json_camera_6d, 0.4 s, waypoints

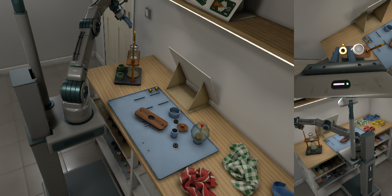R -118 -519 1642, 61 60 51, 4 62 -78, 23. Base. Camera 1024, 7 -78 -63
{"arm": {"position": [-0.118, -0.519, 1.642], "rotation": [0.788, -0.501, -0.357, 0.044, 0.625, -0.779], "gripper": 0.023}, "base": [0.000, 0.000, 0.000]}

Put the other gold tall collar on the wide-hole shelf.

{"arm": {"position": [-0.087, -0.505, 1.656], "rotation": [0.789, -0.501, -0.357, 0.044, 0.625, -0.780], "gripper": 0.018}, "base": [0.000, 0.000, 0.000]}
